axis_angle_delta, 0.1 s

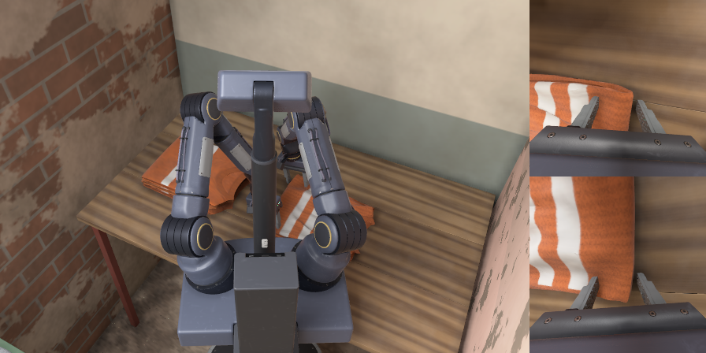R 529 -135 28, -9 -17 -98, 47 86 -19, 63. L 336 -23 28, -9 -17 -98, 46 87 -19, 62. Base. Camera -740 14 1340, 70 -2 -71, -2 -100 0

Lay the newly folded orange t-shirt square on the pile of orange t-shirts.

right position: 0.0 0.0 -0.3
left position: 0.0 -0.1 -0.3
base: 0.0 0.0 0.0
